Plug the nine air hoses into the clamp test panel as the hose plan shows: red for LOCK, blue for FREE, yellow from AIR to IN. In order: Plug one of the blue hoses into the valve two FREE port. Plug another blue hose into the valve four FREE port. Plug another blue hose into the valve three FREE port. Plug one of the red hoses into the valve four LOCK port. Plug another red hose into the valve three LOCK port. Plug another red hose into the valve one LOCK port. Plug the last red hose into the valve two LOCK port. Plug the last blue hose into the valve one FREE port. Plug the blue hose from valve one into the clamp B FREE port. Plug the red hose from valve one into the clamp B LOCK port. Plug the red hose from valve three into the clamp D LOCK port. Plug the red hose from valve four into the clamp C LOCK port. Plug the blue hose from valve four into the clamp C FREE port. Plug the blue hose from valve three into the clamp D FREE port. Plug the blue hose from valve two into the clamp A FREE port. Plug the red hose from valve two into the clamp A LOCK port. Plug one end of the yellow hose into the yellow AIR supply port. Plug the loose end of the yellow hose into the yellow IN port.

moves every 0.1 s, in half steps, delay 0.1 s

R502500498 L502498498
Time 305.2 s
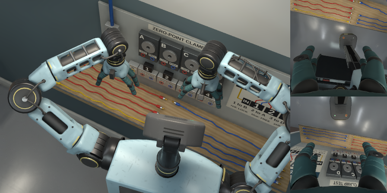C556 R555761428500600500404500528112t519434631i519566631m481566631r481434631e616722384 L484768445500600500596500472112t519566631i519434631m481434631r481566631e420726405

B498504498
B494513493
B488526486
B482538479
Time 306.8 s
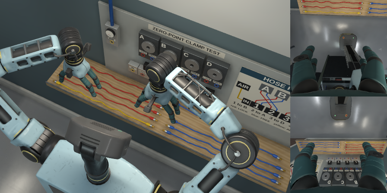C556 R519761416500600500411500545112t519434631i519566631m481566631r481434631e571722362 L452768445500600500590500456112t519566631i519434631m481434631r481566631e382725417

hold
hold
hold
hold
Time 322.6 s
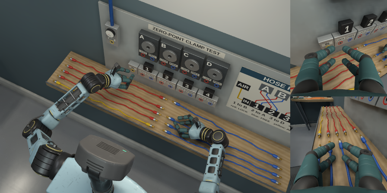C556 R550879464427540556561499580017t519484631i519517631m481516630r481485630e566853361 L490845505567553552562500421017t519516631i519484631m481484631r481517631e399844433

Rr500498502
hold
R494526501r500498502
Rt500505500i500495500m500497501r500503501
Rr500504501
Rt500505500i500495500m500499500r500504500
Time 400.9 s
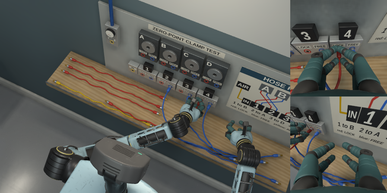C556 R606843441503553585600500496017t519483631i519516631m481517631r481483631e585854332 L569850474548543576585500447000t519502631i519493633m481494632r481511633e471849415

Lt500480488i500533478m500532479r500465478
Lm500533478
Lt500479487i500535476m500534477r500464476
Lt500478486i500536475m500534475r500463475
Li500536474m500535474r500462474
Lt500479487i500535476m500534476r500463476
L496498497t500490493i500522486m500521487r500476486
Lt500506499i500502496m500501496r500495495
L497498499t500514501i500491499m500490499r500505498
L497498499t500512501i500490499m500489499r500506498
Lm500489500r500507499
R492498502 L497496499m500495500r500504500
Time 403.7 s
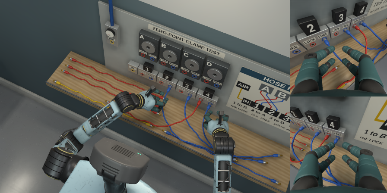C556 R584843453503553585600500496017t519483631i519516631m481517631r481483631e578857343 L526849478573557539546501411017t519516631i519483631m481483631r481517631e427855424

L396562516503544483500
L402564519503540479500
L408562521504538476500
L419556520505532478500
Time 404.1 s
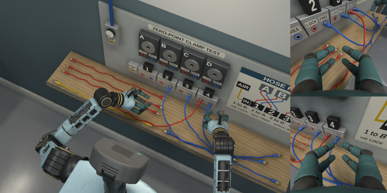C556 R584843453503553585600500496017t519483631i519516631m481517631r481483631e578857343 L509859479584551519522499403017t519516631i519483631m481483631r481517631e410854419

L436544516505526482500
L458528510503516487500
L478516504
L491506500501504497500
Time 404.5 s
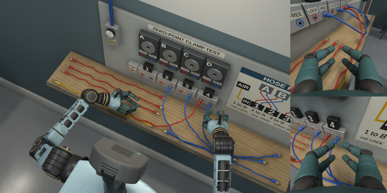C556 R584843453503553585600500496017t519483631i519516631m481517631r481483631e578857343 L498867482591541506507500400017t519516631i519483631m481483631r481517631e406854415

L497502499
hold
hold
hold
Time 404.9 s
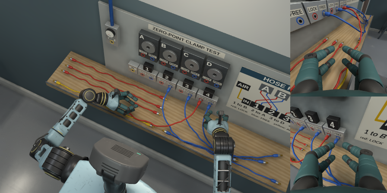C556 R584843453503553585600500496017t519483631i519516631m481517631r481483631e578857343 L497868482592540504505500400017t519516631i519483631m481483631r481517631e406854415

hold
L521508498
L545520500
L572532502
L588538506501500502500
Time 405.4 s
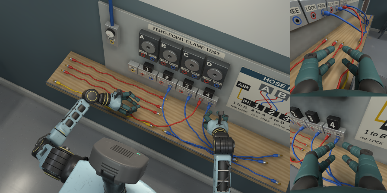C556 R584843453503553585600500496017t519483631i519516631m481517631r481483631e578857343 L501870483592540504505500400017t519516631i519483631m481483631r481517631e408855416

L591532504
L586526502
L564522499
L539524498
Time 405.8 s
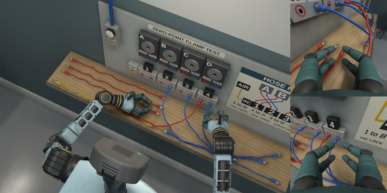C556 R584843453503553585600500496017t519483631i519516631m481517631r481483631e578857343 L515875484591540504504500400017t519516631i519483631m481483631r481517631e418857419

L520524499
L506520499
L502512499
L499506498
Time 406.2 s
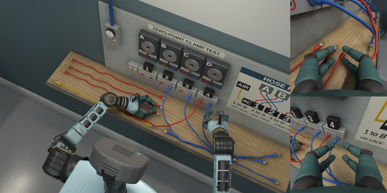C556 R584843453503553585600500496017t519483631i519516631m481517631r481483631e578857343 L519879484591541504505500400017t519516631i519483631m481483631r481517631e423857420

hold
Lt500494500i500504500m500505500r500496500
hold
Lt500494500i500504500m500505500r500496500
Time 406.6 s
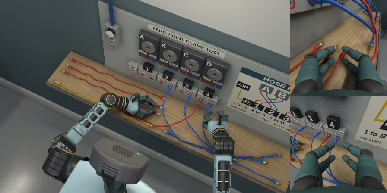C556 R584843453503553585600500496017t519483631i519516631m481517631r481483631e578857343 L519879484591540504505500400013t519514631i519485631m481484631r481516631e423858420

Lt500494500i500504500m500506500r500495500
Lt500494500i500504501m500506500r500495500
Lt500495500i500504501m500506500r500494500
Lt500494499i500505500m500506499r500494499
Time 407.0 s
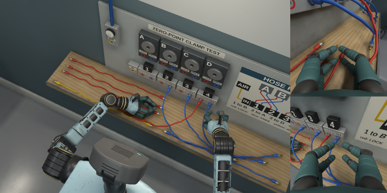C556 R584843453503553585600500496017t519483631i519516631m481517631r481483631e578857343 L519879484591540504505500400001t519506632i519489631m481489632r481514632e423858420

Lt500494499i500506499m500507499r500493499
Lt500495500i500506500r500492499
Li500507500m500506500
Lt500497499i500508499m500507499r500491498
